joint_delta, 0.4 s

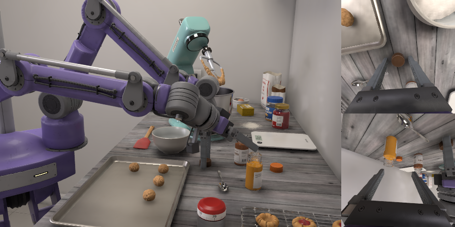R joints -41 64 94 45 54 -66, 527 495 130, 1 82 -58, -100 1 0, 80. L joints 41 29 129 4 86 -1, 367 509 16, 0 0 -100, -64 77 0, 58. Torso joints 320. Camera 1082 -109 421, -80 54 -26, 56 83 0

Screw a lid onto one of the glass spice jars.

L499501500500500500460
